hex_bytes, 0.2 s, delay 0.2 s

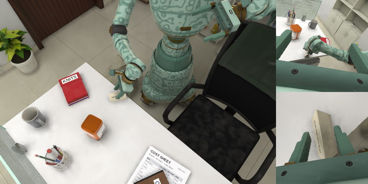R -131 928 531, -50 86 -12, -23 1 97, 45. L 218 536 586, -95 18 -24, -27 -18 95, 110. Camera 977, -2 87 50, 100 2 0

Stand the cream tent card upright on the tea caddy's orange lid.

800800800800800800966800800800800800800000
